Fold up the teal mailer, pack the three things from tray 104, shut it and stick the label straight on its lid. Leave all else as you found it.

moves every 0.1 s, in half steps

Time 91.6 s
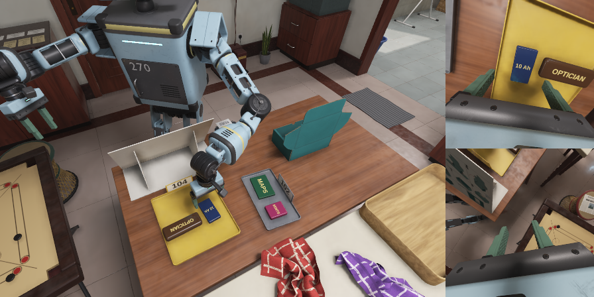C547 R353638396522596483476488404049e307617467 L478711377499600501414500449100e526649439

L497502490
hold
L502500499498500501500
hold
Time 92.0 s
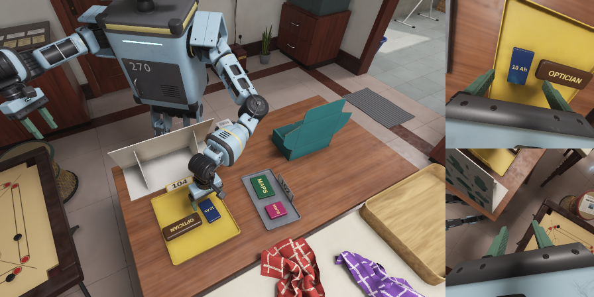C547 R353638396522596482476488404049e307617467 L478711376500600500415500448100e524649438

L499502503500500500469
L494518514
L487540527
L489550523
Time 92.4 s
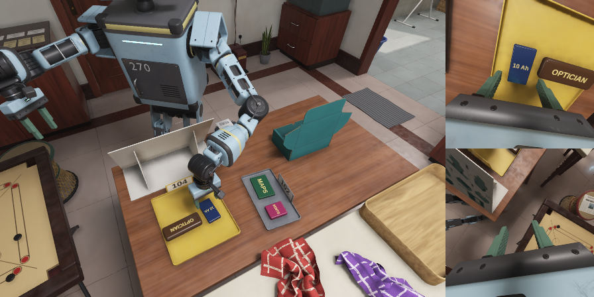C547 R353638396522596483476488404049e307617467 L476715379500600500415500448069e524651439

L496548511
L499548503
L500548500
L500534500
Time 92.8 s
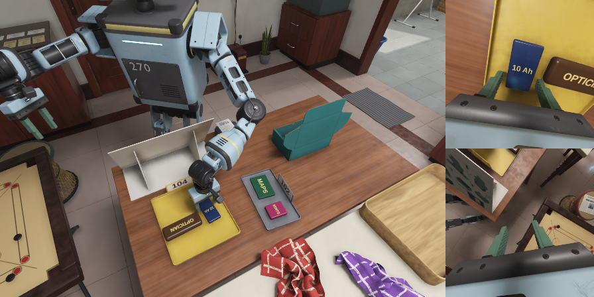C547 R353638396522596483476488404049e307617467 L476726380500600500415500448069e522655440

hold
hold
hold
L500500500500502500480
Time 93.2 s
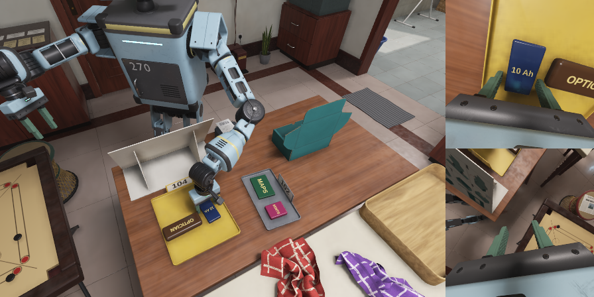C547 R353638396522596482476488404049e307617467 L476727380500600500415500448069e522656441

hold
hold
hold
L500498500
L500474500500500500492
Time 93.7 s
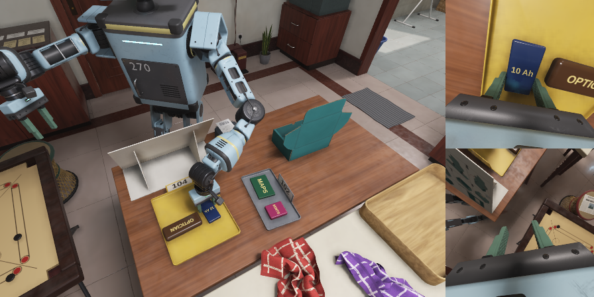C547 R353638396522596483476488404049e307617467 L476727380500600500414500449055e522656441

L500442500
L504424504
L510426515e535466503
L529444539
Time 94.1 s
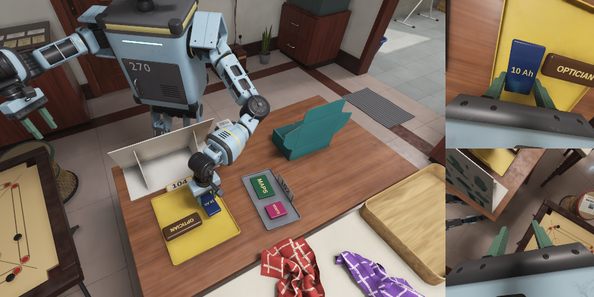C547 R353638396522596482476488404049e307617467 L477714382500600500414500449055e527651441

L547464568500502500500
L559480587
L563484591500502500500
L563486589500504500500
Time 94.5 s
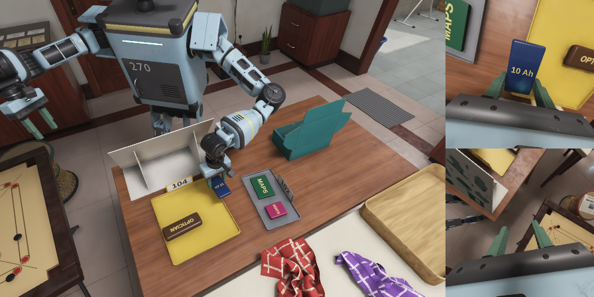C547 R353638396522596483476488404049e307617467 L488708398500600499413500450055e544644452

L561486590
L561486590500504500500
L563486589
L563486589503502501500
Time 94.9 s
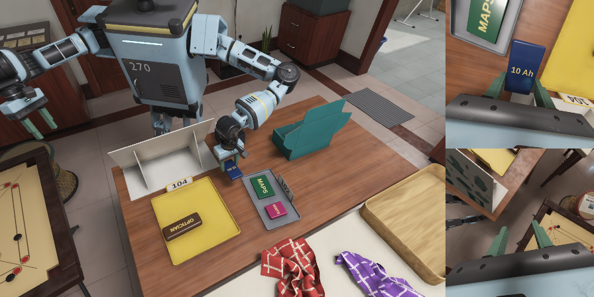C547 R353638396522596483476488404049e307617467 L501706418500600499412499452055e558629467

L561484590503502501500
L561484590500504500500
L563486589500504500500
L564486589502504499500e505392555
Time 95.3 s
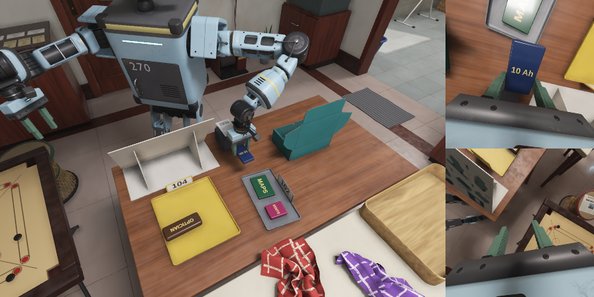C547 R353638396522596483476488404049e307617467 L514703437500600499411499454055e564605480

L569486584e496400555
L576488576500502500500
L586492569500504500500
L593494556
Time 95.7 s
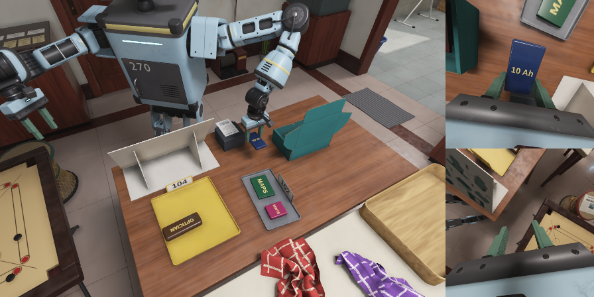C547 R353638396522596483476488404049e307617467 L530701454500600499410499456055e562585490

L599498547502504499500
L603500540
L604498538502502499500e486468512
L605498535502504499500e493484517
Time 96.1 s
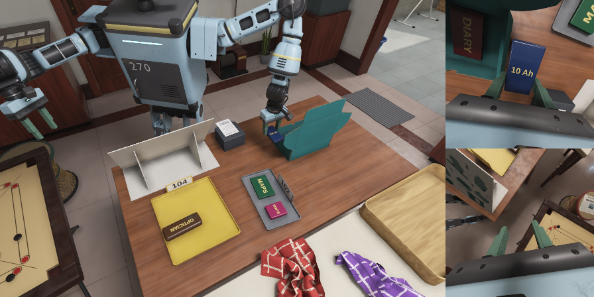C547 R353638396522596483476488404049e307617467 L552701463500600500410500457055e558575494

L605500535499504498500e502500530
L606500537499504498500
L604500538
L599500538500504500500
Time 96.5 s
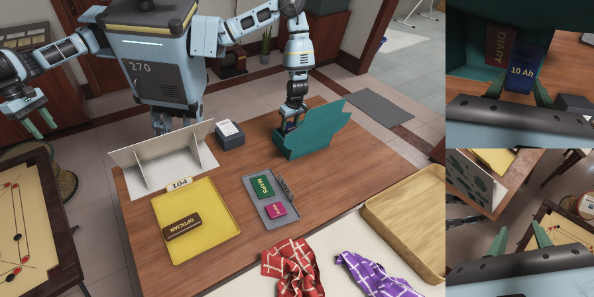C547 R353638396522596482476488404049e307617467 L575701471500600499409500459055e559577503

L593500534
L563500524502502499500
L530500512502502499500
L508498503
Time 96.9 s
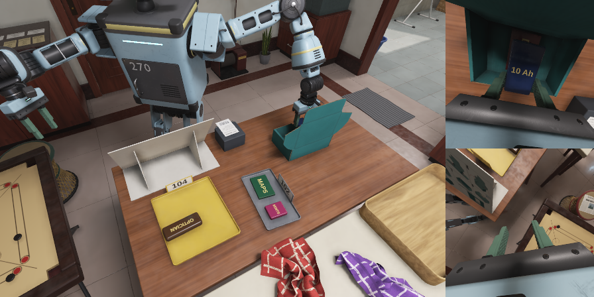C547 R353638396522596482476488404049e307617467 L589702476500600500408500461055e561582510

hold
L500498500
hold
L500502500
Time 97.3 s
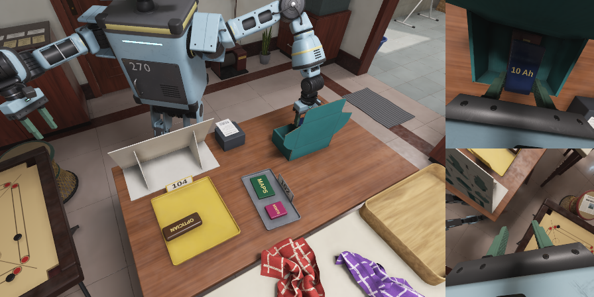C547 R353638396522596483476488404049e307617467 L589701476500600500408500461055e561582510

L500528496
L502560490
L503578487500498500500
L503580487
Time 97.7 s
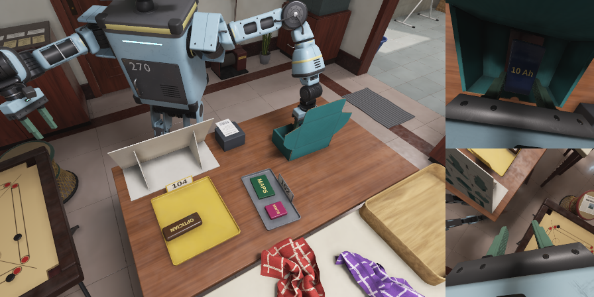C547 R353638396522596483476488404049e307617467 L589712474500600500408500461055e564590505

L501564493
L499546498
L501534502
L500532500
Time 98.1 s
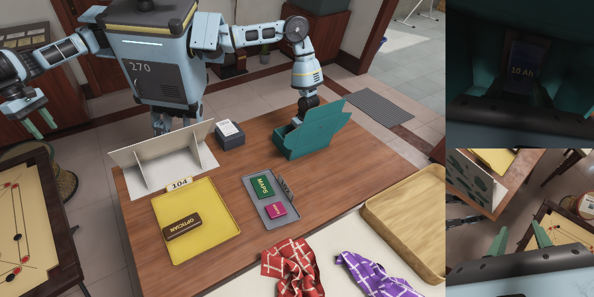C547 R353638396522596482476488404049e307617467 L589724473500600500408500460055e566599499

L500522500
hold
hold
L500500500
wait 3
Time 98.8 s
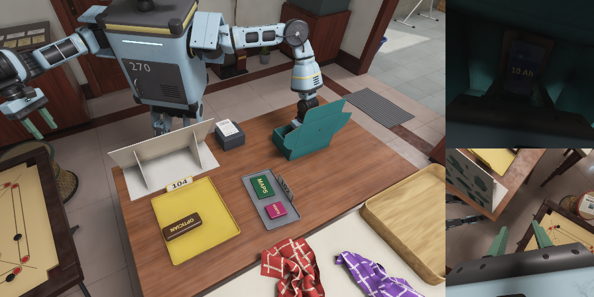C547 R353638396522596483476488404049e307617467 L589726473500600500408500460055e566601498

L500500500500500500515
hold
hold
hold
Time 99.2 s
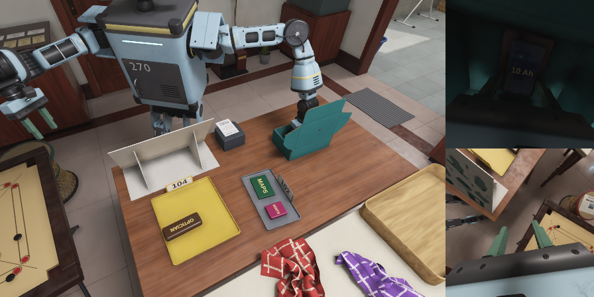C547 R353638396522596483476488404049e307617467 L589726473500600500408500460070e566601498

L500490500
L500454504
L497418508
L496400511500502500500
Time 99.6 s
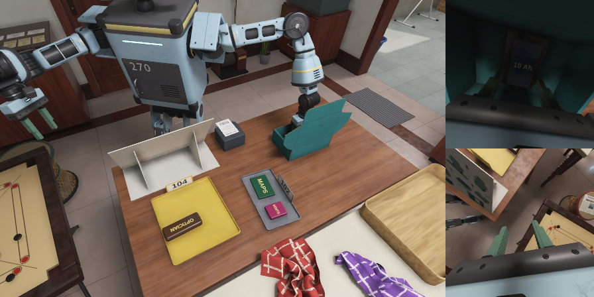C547 R353638396522596483476488404049e307617467 L589717474500600500408500460070e565594502

L490404507499506503500
L470430495497522504500
L447460479495538503500
L435484472495546503500
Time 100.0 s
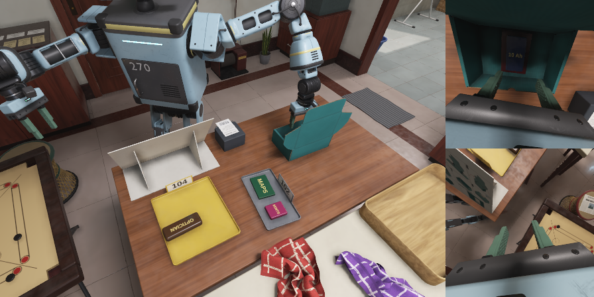C547 R353638396522596482476488404049e307617467 L583702473499600498403498475070e561582510

L433494469495548503500
L433500469493550504500
L434500470493550504500
L432500471493548504500
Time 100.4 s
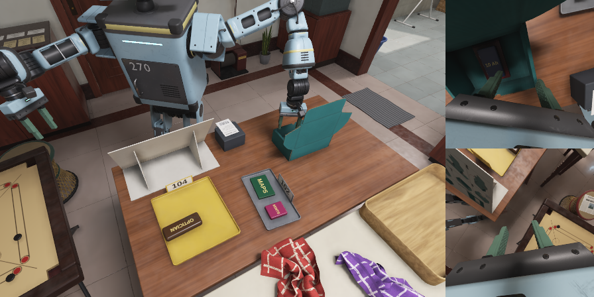C547 R353638396522596483476488404049e307617467 L569701467496600494401496512070e560580510

L431500470493548504500
L431500470493548504500
L431500470493548504500
L431500470495550503500
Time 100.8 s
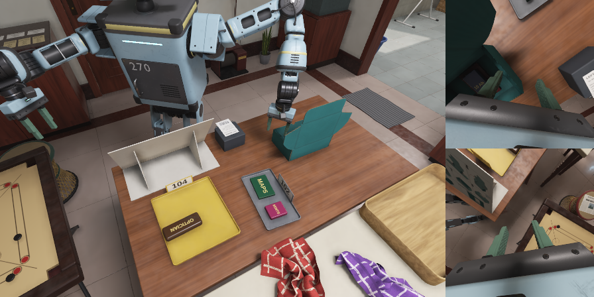C547 R353638396522596483476488404049e307617467 L554700460491599491411496546070e561580507

L431500470495550503500
L431500470493548504500
L429500466493548504500
L423500458493548504500e512534474
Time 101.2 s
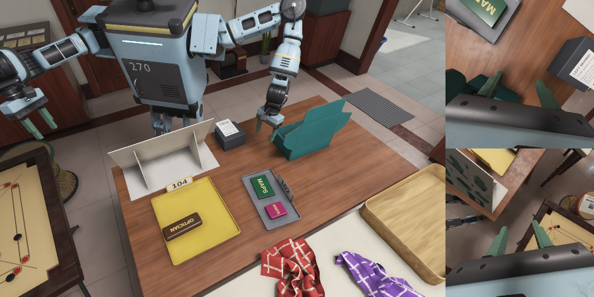C547 R353638396522596482476488404049e307617467 L539700453486598490434498575070e562583502

L418502447495544503500
L417506436496534502500
L420508428496522502500
L425510421
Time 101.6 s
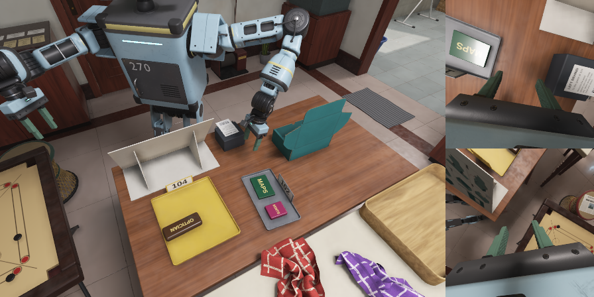C547 R353638396522596483476488404049e307617467 L522701441482598491456500590070e565595492

L428510418
L429510415
L429510415
L429512417
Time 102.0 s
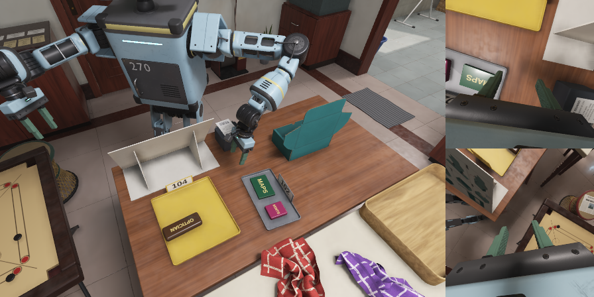C547 R353638396522596482476488404049e307617467 L506703423481598491456500590070e564613477

L429512417500498500500
L429512417
L431510416498498501500e452564426
L431512416e443556426
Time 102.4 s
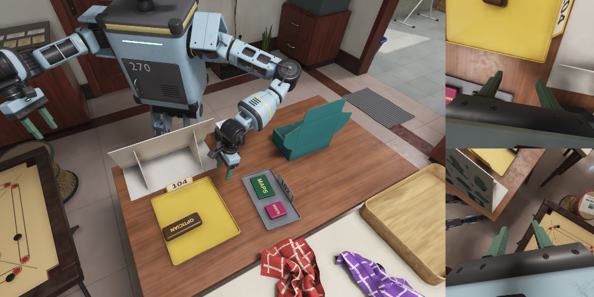C547 R353638396522596482476488404049e307617467 L491705405481598491456500590070e555629461

L429510417e437552427
L429510417500498500500e429548430
L430514419e424542433
L429510415
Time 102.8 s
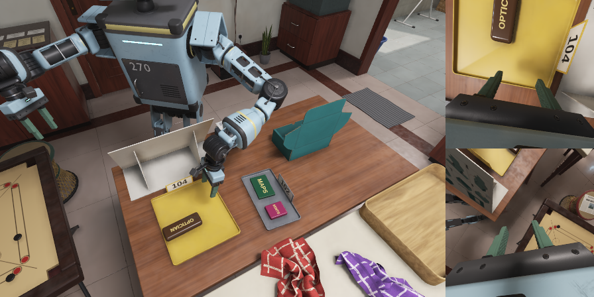C547 R353638396522596482476488404049e307617467 L476707387481598491455499589070e540640446

L429512417497498499500
L429512417
L432510418
L436510420500498500500
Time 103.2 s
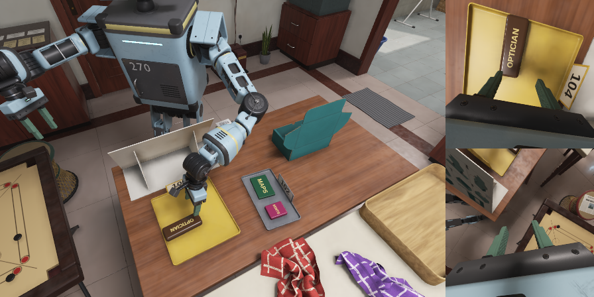C547 R353638396522596482476488404049e307617467 L461710369481598491454500589070e520645433

L442510428
L462506456
L486502480
hold
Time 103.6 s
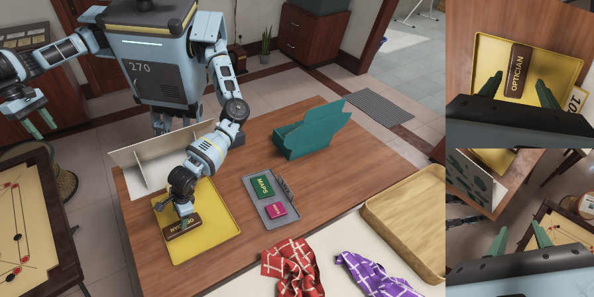C547 R353638396522596483476488404049e307617467 L452711358481598491453499589070e506645427

hold
hold
hold
L501528497500498500503
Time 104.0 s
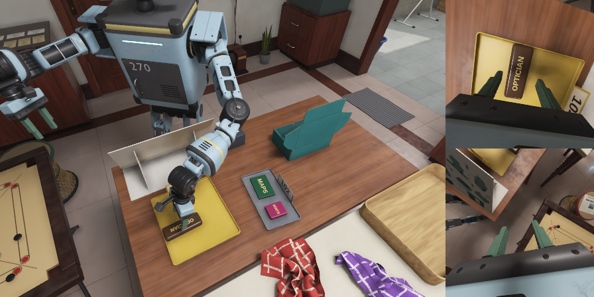C547 R353638396522596483476488404049e307617467 L453711358481598490453500588070e506645427

L504554498500496500500
L503562501
L501548497
L500542500
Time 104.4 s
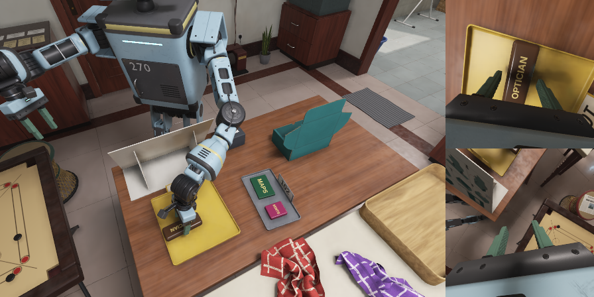C547 R353638396522596483476488404049e307617467 L453722358481598490452500588073e501650428

L500538500
L500524500
L500508500
hold
